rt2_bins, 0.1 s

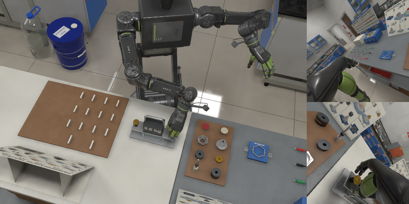R 597 -34 99, -11 -26 -96, 93 -38 -1, 38, tips 13 20 124, 24 73 126, 5 74 125, -10 40 63, -21 39 57. L 400 421 269, 22 13 -97, -83 -49 -26, 96, tips 15 12 123, 21 -106 124, 4 -106 125, -13 -107 122, -28 -104 102. Base. Camera 1348 -260 1510, -55 9 -83, 13 99 2

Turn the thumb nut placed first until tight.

0 128 128 128 128 126 140 160 128 128 128 128 128 128 128 128 128 128 128 128 128 127 130 128 128 128 128 128 128 0 128 128 128 128 128 128 128 128 128 128 128 128 128 128 128 128 128 128
